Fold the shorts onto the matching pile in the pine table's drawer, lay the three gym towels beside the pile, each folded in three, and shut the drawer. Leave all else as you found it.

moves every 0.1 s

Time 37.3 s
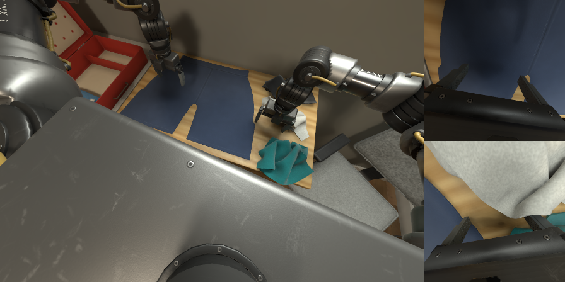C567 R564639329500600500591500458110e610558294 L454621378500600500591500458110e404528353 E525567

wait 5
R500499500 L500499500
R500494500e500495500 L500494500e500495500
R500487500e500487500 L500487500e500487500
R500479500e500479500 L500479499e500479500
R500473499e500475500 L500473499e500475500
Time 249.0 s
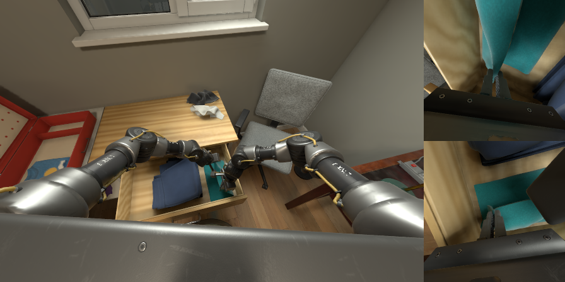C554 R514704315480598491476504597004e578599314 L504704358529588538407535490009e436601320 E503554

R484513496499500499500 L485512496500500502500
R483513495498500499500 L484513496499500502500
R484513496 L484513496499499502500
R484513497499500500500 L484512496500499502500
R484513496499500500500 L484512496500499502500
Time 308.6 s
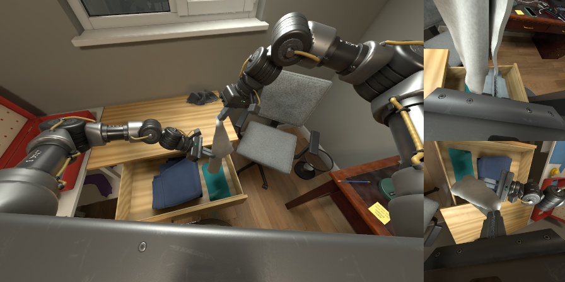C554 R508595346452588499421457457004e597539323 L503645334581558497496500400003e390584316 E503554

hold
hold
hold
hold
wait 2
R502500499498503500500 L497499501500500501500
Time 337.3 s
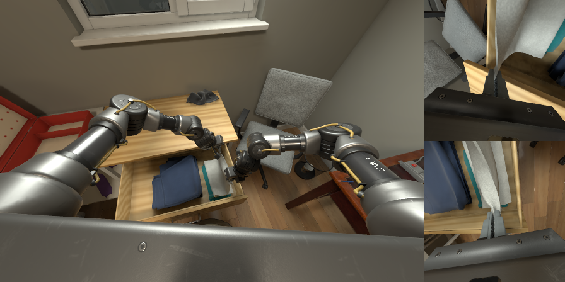C554 R523677316478597501595521524004e596589315 L510673366536586536409542492003e435578331 E503554

R510518502501501491500 L514513502e521508497
R510518502502501490500 L513514502502500500500
R509518503502500490500 L513514503502500500500
R509518503502500489500 L512514502502500500500
R507514502502501491500 L510511502
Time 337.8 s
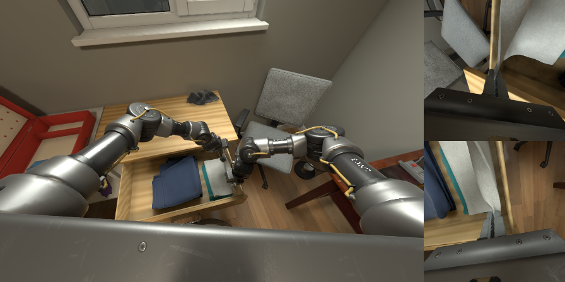C554 R529687318495600504597504524004e588592316 L518681367535585539409541493003e444583329 E503554

R505510501502501493500 L507508501502500500500
R503506501501500496500 L504504501
hold
hold
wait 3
L499500499
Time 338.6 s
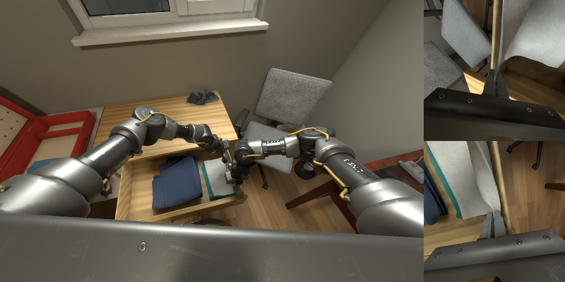C554 R530690318501600506597497523004e584593316 L520683368535584541409541494003e447585328 E503554

R498501499500500498500 L496502499
R495502499501500497500 L493504498
R491503498501500496500 L489506497
R490504497501500495500 L485508496501500501500
R489506497501501495500 L484510496
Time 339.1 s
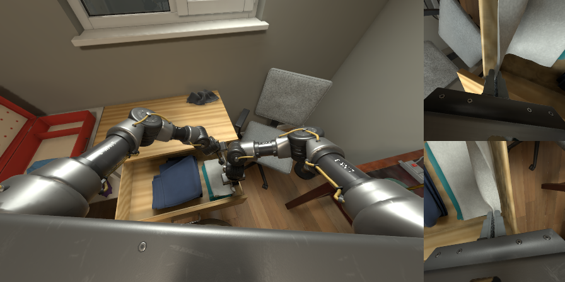C554 R527692317507600507597491523004e577595317 L515686367535584541409540494003e443587328 E503554

R488508497502501495500 L485512496502500500500
R488509497502500495500 L485513496
R489510497502500495500 L485513496501500500500
R489510497502500496500 L486512497501500501500
R489510497502500496500e475505497 L486513496501500501500
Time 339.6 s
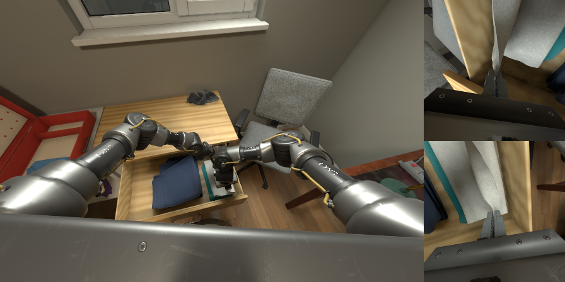C554 R521697316515598510596483522004e565599315 L507692365534584543409540495003e438590326 E503554

R489509497501500496500 L486513497e487513493
R489508498501501496500 L486514497501500500500e487514492
R490508498501501496500 L486514497
R490508497502500496500 L487514496501500501500
R490508497502500496500 L488514496501500501500
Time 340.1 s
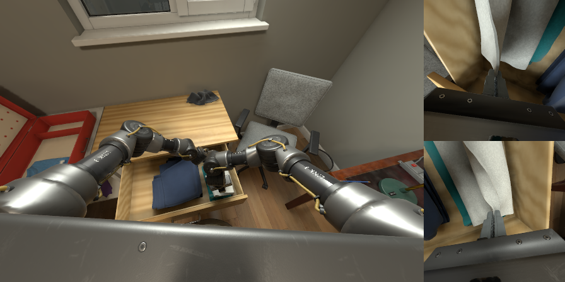C554 R515701315522597512595476521004e553602312 L500700363533583544408539495003e433596323 E503554

R490509497501500497500 L487513497e491512493
R491509498501500497500 L486513497501500501500e488514491
R490509498502500496500 L486514497
R489508497502500496500 L487514497501500501500
R490508497502500497500 L487514497
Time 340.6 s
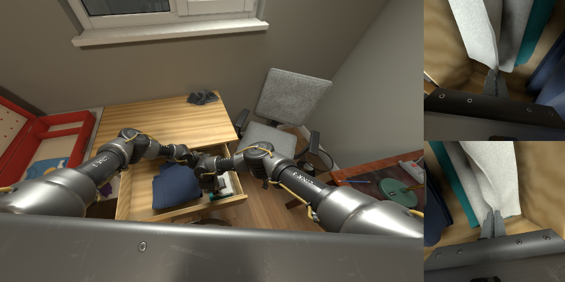C554 R510706314527595514593470520004e542605308 L493707362532583545408538495003e429602319 E503554

R493507498501500497500 L489512497
R495505499501501498500 L493508498
L496504499500500501500
hold
R500500499
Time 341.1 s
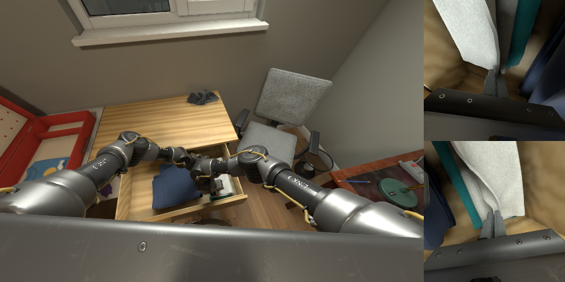C554 R508708313529594515593468519004e537606305 L491710361531583545407537495003e428604318 E503554

hold
hold
hold
hold
R500500500500500499510 L500499500500500500512
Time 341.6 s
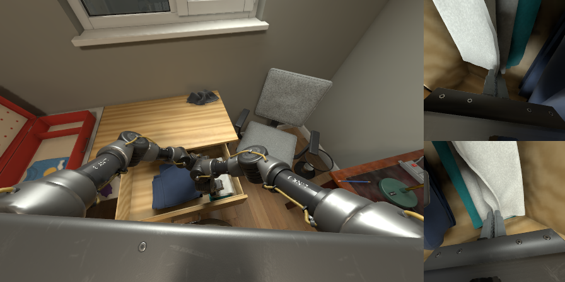C554 R508708313529594515593468519004e537606304 L491710361531584545407537495003e428604318 E503554

R499499500500500500508 L498499499
R496498499500500500513 L495500499500500500523
R495497499 L493500499
R494497498 L493499498
R497495499 L493495498
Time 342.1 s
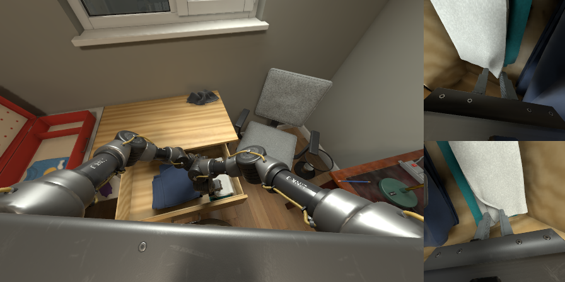C554 R506707312530594515593468519020e535606304 L488710360531584545407537495026e426604318 E503554

R499491500 L494489498
R500485500500500502500 L492481499
R499481500499500505500 L489475498
R498476500498500508500 L485468497
R498473500497500509500 L484465496
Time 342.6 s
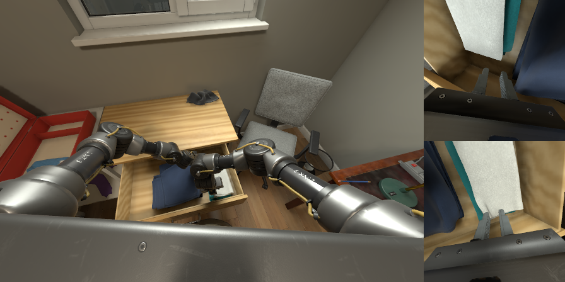C554 R506697312522597513595476520020e541603309 L482697359531583546407537495026e416596321 E503554

R498475500498500509500e526486516 L486467497e476475507
R498481500498500508500e520484515 L489474497e483479506
R499490499e511489509 L494486498
R500496500499500502500e504495504
hold
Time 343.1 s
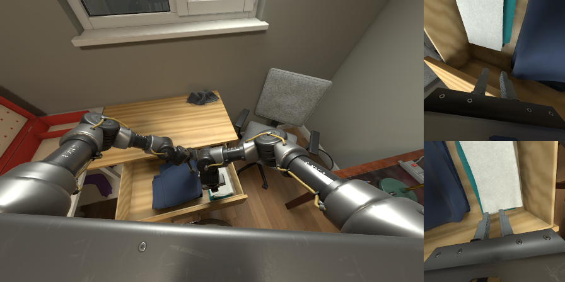C554 R505690312512599511597485520020e549597315 L478689358531584545407537495026e408587323 E503554

hold
hold
hold
R501499500 L500499499500499500500
R502495502501499503500 L498493498498498498500
R504488506502497507503 L495486496494495497503
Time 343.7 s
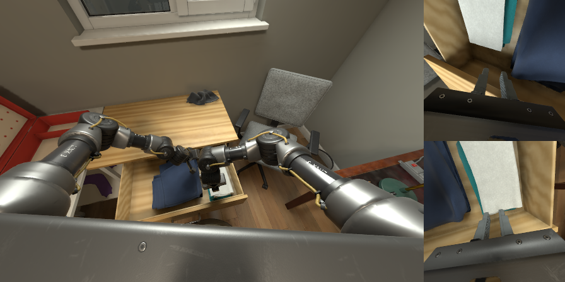C554 R505689313510599512597488521020e551596316 L478687357532584544408539492026e407587323 E503554

R508481512503496511500 L492478494491493495500
R512476516504495514505 L490474492488491493500
R516475519504494516500 L490472491486490492500
R519475520504495515500 L490472492486489493500
R524475523505498511500 L489474492486489493500
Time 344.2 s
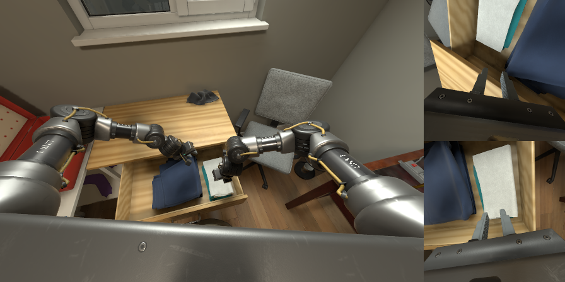C554 R513677322485597518595509530025e578590319 L473673353535588531417545468029e396578322 E503554

R529476526506502507500e550481497 L489475492487490493500e481481497
R534476529506504505500e548479495 L488477491487490493500e481482496
R538477530506504505504e550480491 L488477492487490492500e481483494
R542479531506504505500 L489478492487490492500e481485493
R545481532506504504505 L491479492487490493500e482488492
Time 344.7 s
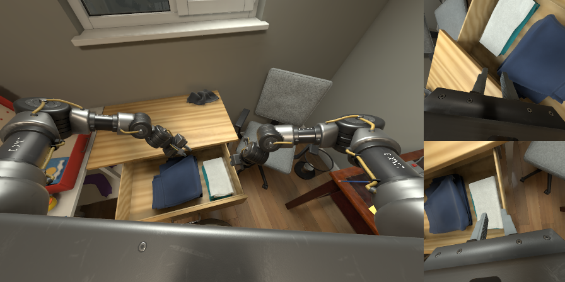C554 R532665337477593530596515525030e604580315 L467661349543588518431545443029e386569320 E503554

R545485531506504504500 L492480493487491493500
R543489531506503504500 L492482493487490493500
R542494530505503504500 L493483493487490493500
R543496529504503503503 L494483493487490493500
R543497528504503503500e527493479 L495483494487490493500
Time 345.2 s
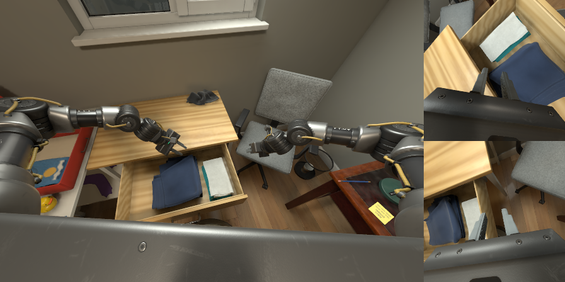C554 R554661353474588539596519521033e625575304 L463652345552585507449537423029e378565315 E503554

R544497528505503503500e524493480 L496484493487491492503
R545497529505503503500e521494481 L496485493487491492500
R544497528505503503503e518495483 L495485493487490493500
R544497527504503503500 L496485494487490493500
R546498528504503503500 L496486494487490493500
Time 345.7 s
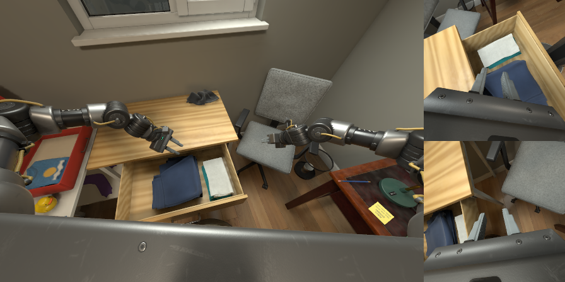C554 R577659368471583547596523518036e635572295 L461644342562578498468523408032e372564310 E503554

R546498528505503504500 L498487494488490492500
R547499527505503503503 L498487494488490492500
R546498526504503503500 L499488493487491493500
R546498527504503503500 L499489494487491493500
R538499522504503502500e499500501 L500492496490492494500
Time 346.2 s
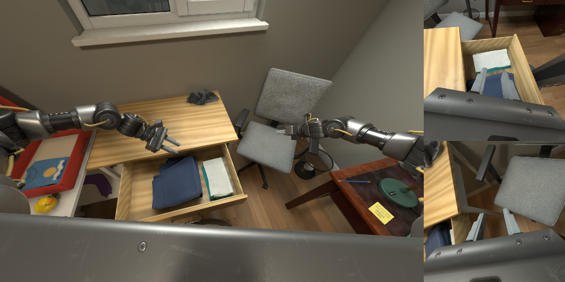C554 R601659382469578555595527515039e637573291 L460638339573569493487505401032e367565305 E503554

R527499515503502502500 L500495497493494496500
R514499508 L500497498496497497500
hold
R500500500
hold
hold
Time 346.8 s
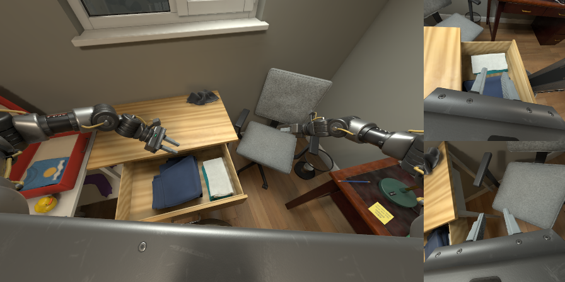C554 R606659385469576557595528514039e637573292 L460637338575566493491500400032e365566303 E503554

B503500503
B512500512
B525501525
R498502504 L498502503 B537501537
R497503506 B548502547
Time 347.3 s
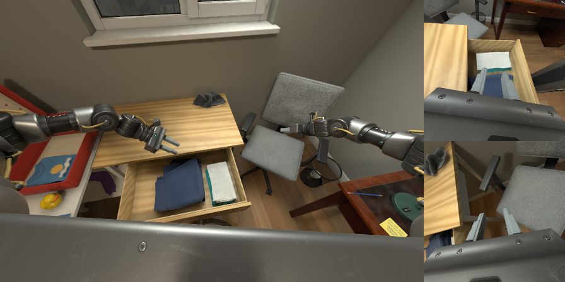C554 R606658385469576557595528514039e636574293 L460637339575566493491501400032e365566304 E503554

R498502504 B556503555
B560503560
R498499500 B562503561
L499499498 B562504562
B558503559
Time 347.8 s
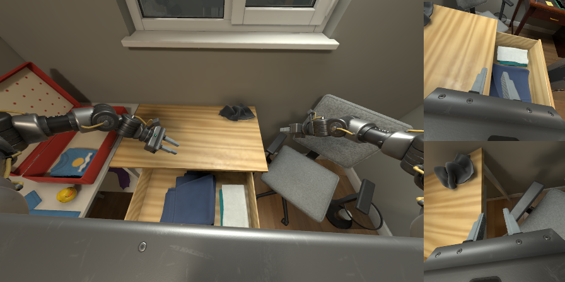C554 R605659385469576557595529514039e636573292 L460637338575566493491500400032e365566303 E503554

B551503549
B543502541
R501498497 B531501530
B518501517
R503498495 L502498497
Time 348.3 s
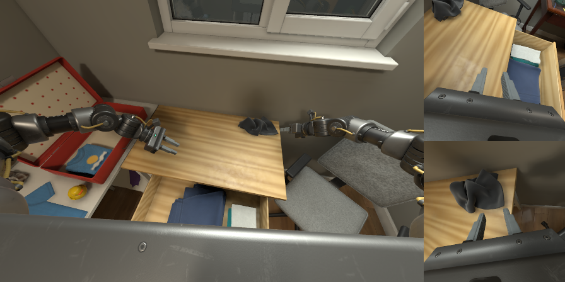C554 R606659384469577556595528514039e637573291 L460638338575566493491500400032e365566301 E503554

hold
hold
hold
hold
hold
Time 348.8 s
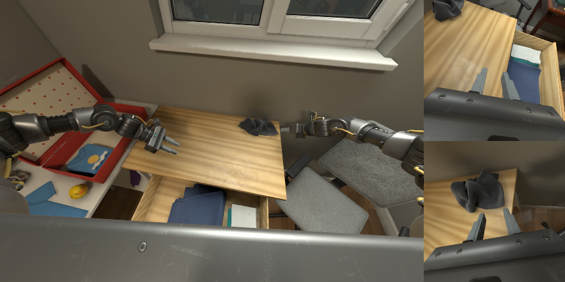C554 R606659385469576557595528514039e637573292 L460637338575566493491500400032e365566303 E503554

hold
hold
hold
hold
R500505502499499501500 B500500500
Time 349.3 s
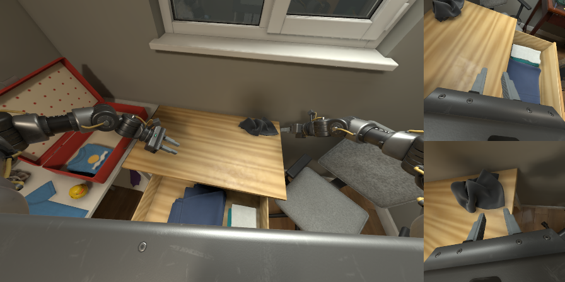C554 R606659385469576557595528514039e637573292 L460637338575566493491500400032e365566303 E503554

R500510504497498503500
R500515506495497504500
R500518507495496505500
R499520507494496506500
R498520507494496506500
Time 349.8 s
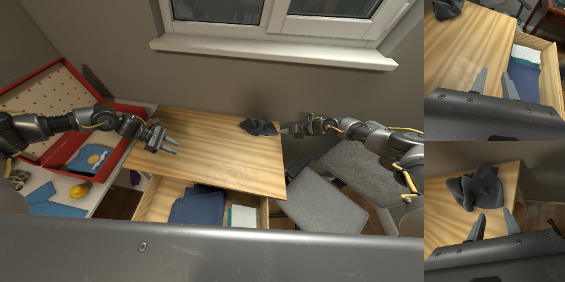C554 R606665387461578550592536517039e628579299 L460637338575566493491500400032e365566303 E503554

R496518508
R495517508499499501500
R492517509
R490516510
R489514508
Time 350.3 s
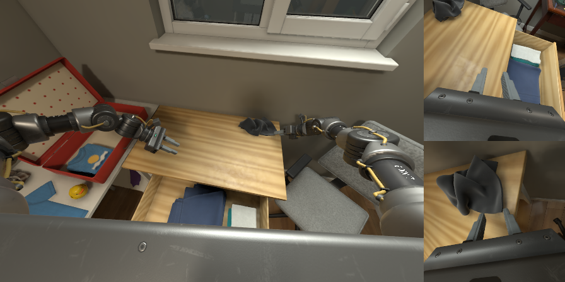C554 R603676392456578545590541518039e612587308 L460637338575566493491500400032e365566303 E503554

R491509506
R495505504
hold
hold
hold
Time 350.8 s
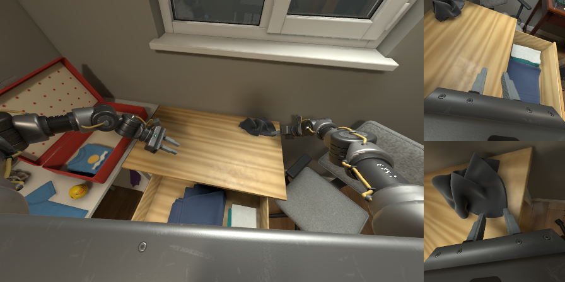C554 R601678394456578545590540518039e606590310 L460637338575566493491500400032e365566303 E503554

R502497498
R505495497
R509492495
R510490494
R511490495
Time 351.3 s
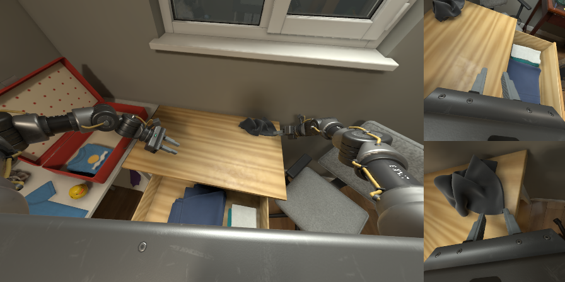C554 R603676392456578545590540518039e613587307 L460637338575566493491500400032e365566303 E503554

R507493496
R504497497
R501499499
hold
hold
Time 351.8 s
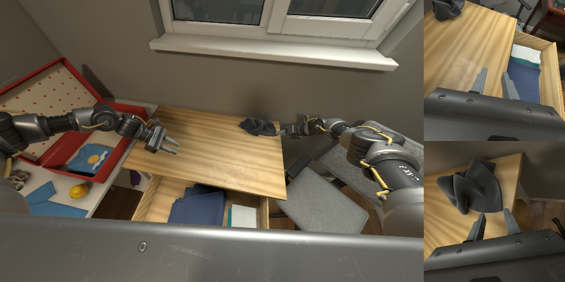C554 R606674391456578545590540518039e616585306 L460637338575566493491500400032e365566303 E503554

hold
R498500502498501497500
R497501505497502494500
R494501508496503490500
R494502509495504487497
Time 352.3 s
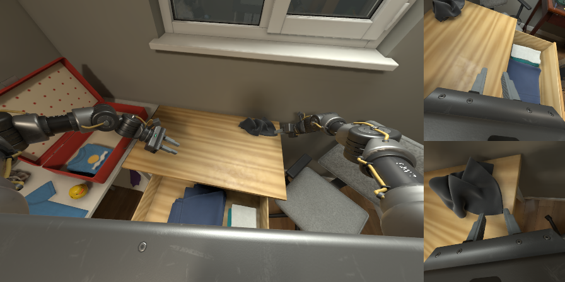C554 R604674393466584543594531513039e613584308 L460637338575566493491500400032e365566303 E503554

R494502509494505485500
R495503508494505485500
R497503506494505484500
R497504504495505485500
R497507502496504488500
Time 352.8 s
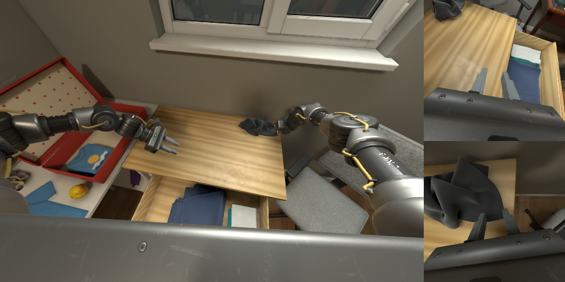C554 R602676396493593536600507503036e602581316 L460637338575566493491500400032e365566303 E503554

R497511501497502492500
R497514500
R497514500e477514502
R499509500e486509501
Re494504500
